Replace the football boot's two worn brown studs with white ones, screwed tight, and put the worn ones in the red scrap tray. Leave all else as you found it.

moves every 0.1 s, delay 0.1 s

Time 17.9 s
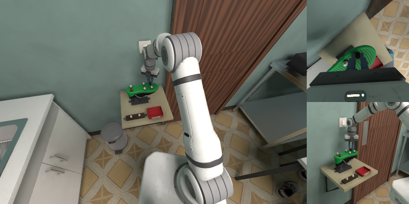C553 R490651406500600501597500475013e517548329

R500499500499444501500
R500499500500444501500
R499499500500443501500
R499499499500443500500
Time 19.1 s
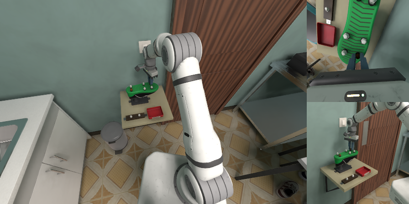C553 R491651406500600500438500578013e517548329

R499497499500473500500
R499497499500488500500
hold
hold
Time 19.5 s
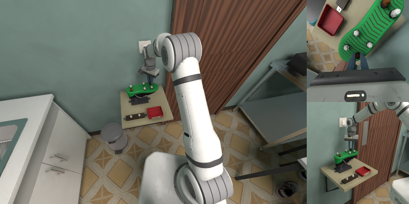C553 R491651406500600500416500554013e517548329

R500499499500500500500
hold
hold
hold
R500499500500500500500
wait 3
R500499500500500500510
R500499500500500500508
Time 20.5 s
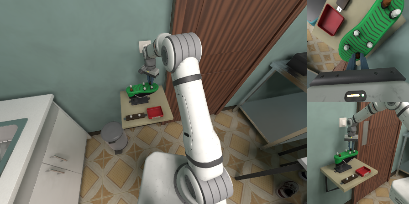C553 R491651406500600500416500554013e517548329

hold
R500500499
hold
R500499499500508500500
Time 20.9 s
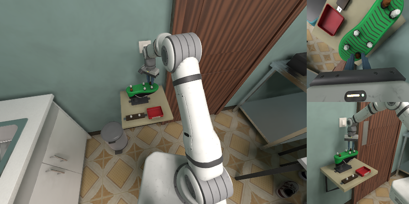C553 R491651406500600500416500554021e517548329

R500498499500520500500
R500498499500534500500
R500499500500547500500
R500500500500554500500
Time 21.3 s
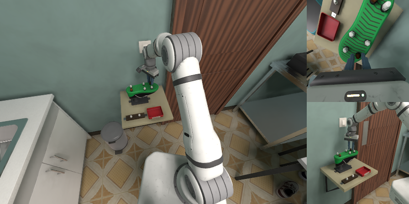C553 R491650406500600500434500575021e517547329

R500501500500556500500
R500501500499556500500
R500500500499557500500
R500500500500557499500
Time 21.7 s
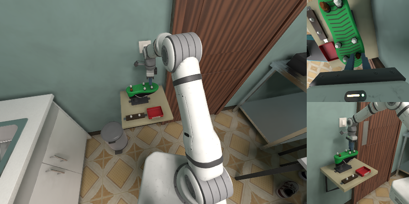C553 R490650406499600500508500600021e517548329

R500500500500557499500
R500500499500556500500
R500500500500556500500
R500500500500557499500
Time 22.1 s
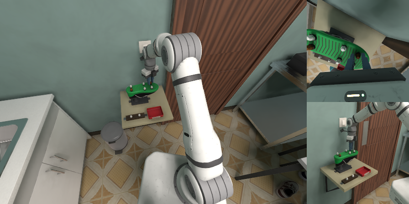C553 R491651406500600500580500561021e517548329

R500500500500557499500
R500500500500557500500
R500499500500557500500
R500499500500556500500
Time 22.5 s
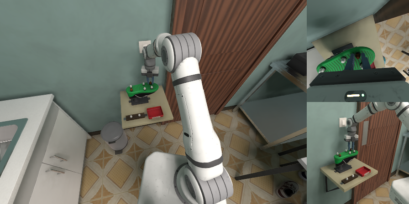C553 R490651406500600500598500481021e517548329

R500500500500556500500
R500500499500557500500
R500500499500557499500
R500499500500550499500
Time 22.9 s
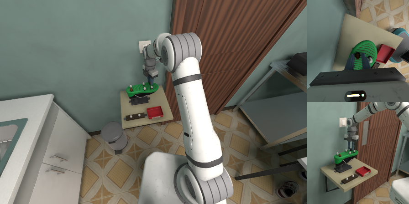C553 R490651406500600500552500415021e517548329

R500500500500539500500
R500500500500524500500
R500500500500510500500
hold
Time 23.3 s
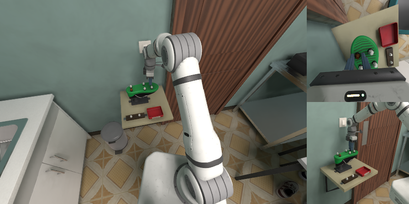C553 R490651406500600499497499400021e517548329

hold
R500499500500500500486
hold
hold
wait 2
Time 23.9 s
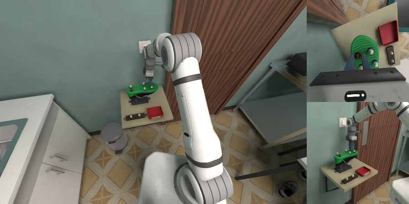C553 R490650406500600499495499400021e517548329

hold
R500500499
hold
R500500499500497500500
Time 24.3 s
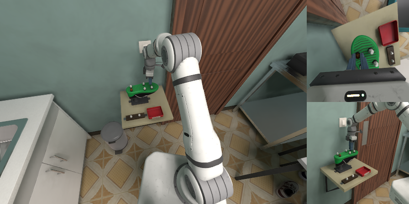C553 R490650406500600500495500400013e517548329

R500500499500486500500
R500500499500473500500
R500500499500459500500
R500500499500449500500
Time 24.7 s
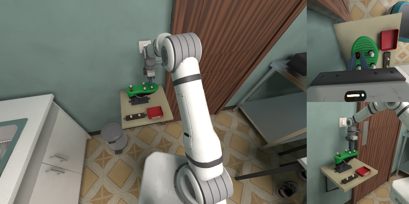C553 R490650406500600500522500403013e517548329

R500500499500445501500
R500500499500444501500
R500500499500443500500
R500500499500443500500
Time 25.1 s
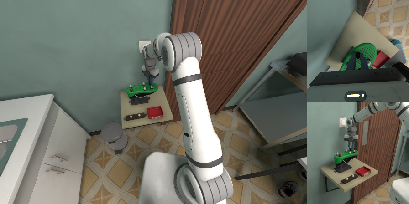C553 R490650406500600500586500449013e517548329

R500500499499443500500
R500500499499444500500
R500500499500444500500
R500500499500443501500
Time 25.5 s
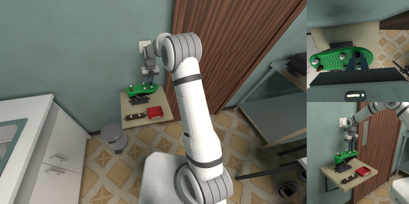C553 R490650406500600500596500529013e517548329

R500500499499443500500
R500500499499443500500
R500499499500443500500
R500499499500444500500
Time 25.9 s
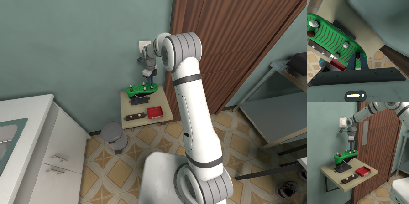C553 R491650406500600500542500591013e517548329

R500499499500444500500
R500498499499443500500
R500498499499443500500
R500498499500446501500
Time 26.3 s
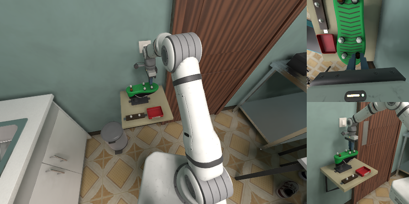C553 R491650406500600500461500592013e517548329

R500498499500456501500
R500497499500468500500
R500497499500483500500
R500497499500494500500
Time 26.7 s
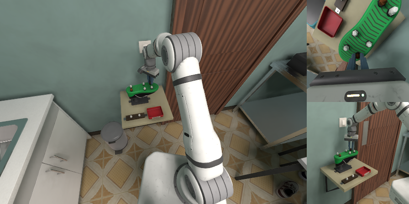C553 R491650406500600500417500556013e517548329

hold
hold
R500499499500500500500
hold
hold
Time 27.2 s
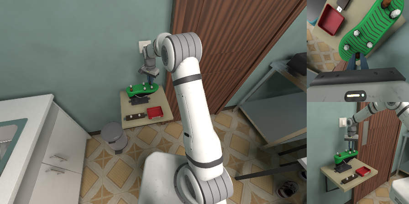C553 R491650406500600500415500553013e517548329

hold
R500499500500500500500
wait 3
R500499500500500500510
R500499500500500500508
hold
hold
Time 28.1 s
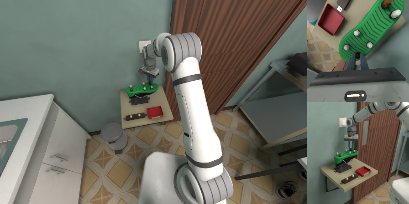C553 R491650406500600500415500553015e517548329

R500500499500501500500
R500500499500510500500
R500499499500522500500
R500499499500536500500
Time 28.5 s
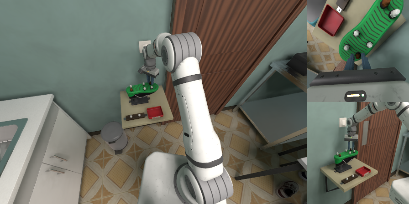C553 R491650406500600500418500558021e517548329

R500499500500548500500
R500500500500554500500
R500500500500556500500
R500500500500557500500
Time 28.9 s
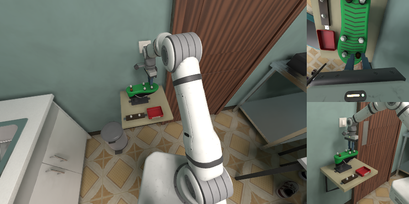C553 R490650406500600500469500595021e517547329

R500500500500557500500
R500501500500557500500
R500501500500556500500
R500500499500556500500
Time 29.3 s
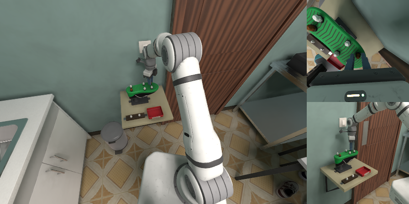C553 R490650406500600500550500586021e517548329

R500500499499557500500
R500499500499557500500
R500500500500557499500
R500500500500556499500
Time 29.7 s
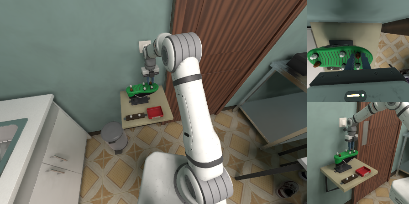C553 R490650406499600500598501521021e517548329

R500500500500556500500
R500500500500557500500
R500499500500557500500
R500499500500557499500
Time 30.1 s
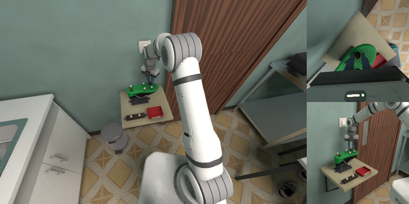C553 R490651406500600500581500442021e517548329

R500500500500556499500
R500500500500548500500
R500500500500538500500
R500499500500523500500
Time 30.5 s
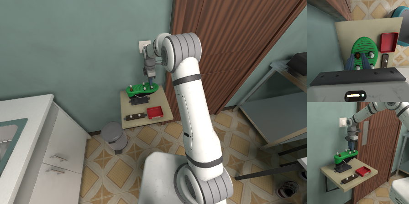C553 R490650406500600500516500401021e517548329

R500500500500509500500
hold
hold
R500500500500500500486
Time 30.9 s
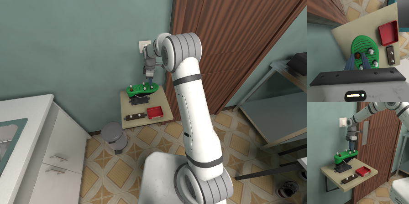C553 R491650406500600499495499400021e517548329

hold
hold
hold
R500499499
hold
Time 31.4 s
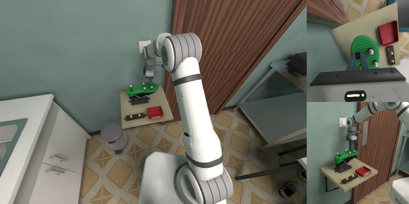C553 R491651406500600499495499400013e517548329

hold
R500499499500491500500
R500499499500479500500
R500499499500464500500
R500499499500452500500
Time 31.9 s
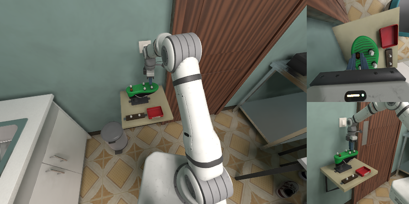C553 R491650406500600500509500400013e517548329

R500499499500445501500
R500499499500444501500
R500499499500443500500
R500499499500443500500
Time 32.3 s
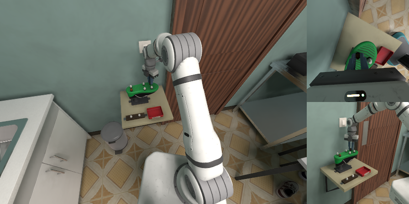C553 R491650406500600500575500434013e517548329

R500499499500443501500
R500499499499444501500
R500499499499444500500
R500499499500443500500
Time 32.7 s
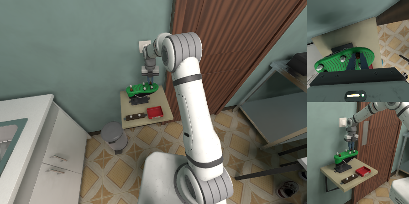C553 R490650406500600500599500511013e517548329

R500499499500443500500
R500499499499443500500
R500499499499443500500
R500499499500444500500
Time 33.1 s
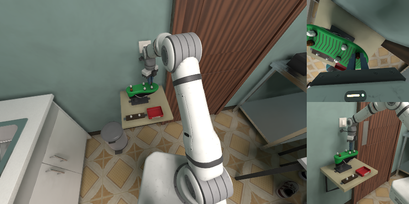C553 R490650406500600500558500581013e517548329

R500498499500444500500
R500498499500443500500
R500498499500443500500
R500497499500444500500
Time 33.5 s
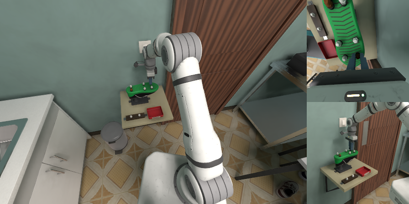C553 R490650406500600500479500598013e517548329

R500497499499451500500
R500497499500462500500
R500497499500477501500
hold
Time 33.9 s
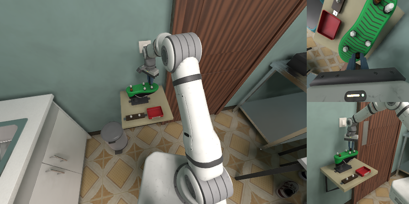C553 R491650406500600500421500561013e517548329

hold
R500499499500500500500
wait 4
R500499500500500500500
hold
hold
hold
